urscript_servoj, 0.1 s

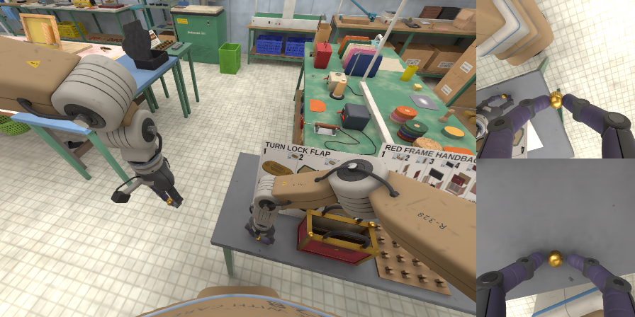R joints 66 -6 -123 62 -52 -8 -76, 332 -78 16, 0 0 -100, -52 -85 0, 27, tips 0 -22 146, 0 22 146. L joints 114 22 -114 119 -67 13 64, 330 179 305, 0 0 -100, 52 86 0, 12, tips 0 15 145, 0 -13 146. Torso joints 663. Base. Head 0 48. Camera 95 1 730, 67 0 -74, 0 -100 0
servoj([1.1557, -0.0984, -2.1513, 1.0825, -0.9156, -0.1430, -1.3336]) # right
rq_move(201) # right
set_thumb([0.000, -0.022, 0.146]) # right
set_index([0.000, 0.022, 0.146]) # right
servoj([1.9906, 0.3849, -1.9819, 2.0726, -1.1718, 0.2205, 1.1106]) # left
rq_move(231) # left
set_thumb([0.000, 0.015, 0.145]) # left
set_index([0.000, -0.013, 0.146]) # left
set_torso([0.663])
set_base([0.000, 0.000, 0.0000])
set_head([-0.0009, 0.8366])

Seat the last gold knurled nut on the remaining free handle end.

servoj([1.1546, -0.0976, -2.1516, 1.0825, -0.9127, -0.1446, -1.3346]) # right
rq_move(215) # right
set_thumb([0.000, -0.018, 0.146]) # right
set_index([0.000, 0.017, 0.146]) # right
rq_move(255) # left
set_thumb([0.000, 0.005, 0.141]) # left
set_index([0.000, 0.003, 0.138]) # left
set_base([0.000, 0.000, 0.0001])
